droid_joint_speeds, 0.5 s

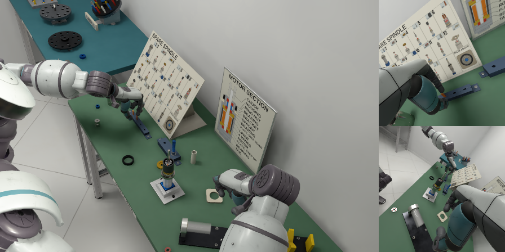R joints 75 55 -28 107 101 -93 -46, 640 -287 218, 0 1 -100, 4 100 1, 27, tips 24 25 133, 25 91 135, 9 54 93. L joints 49 66 -30 128 31 -74 60, 636 346 66, 8 1 -100, -98 -17 -8, 7, tips 22 -39 153, 24 -78 155, 9 -54 93. Torso joints 392. Base. Camera 162 -707 1143, 42 57 -70, 84 -54 7

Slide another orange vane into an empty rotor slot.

[0.00, 0.00, 0.00, 0.00, 0.00, 0.00, 0.00, 0.77, 0.000, 0.000, 0.000, 0.000, 0.000, 0.000, 0.000, 0.000, 0.000, 0.01, -0.03, 0.00, -0.10, -0.01, 0.08, -0.06, 0.94, 0.000, 0.000, 0.000, 0.000, 0.000, 0.000, 0.000, 0.000, 0.000, 0.000, 0.000, 0.000, 0.000]
